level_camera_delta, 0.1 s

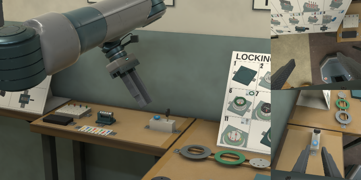R 24 497 1410, 51 83 -25, -43 -1 -90, 34. L -524 284 1528, 0 100 0, 94 0 -35, 128. Camera 590, -1 31 95, 100 2 0

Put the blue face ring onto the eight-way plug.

R532513488496499490500 L500500500500500500500
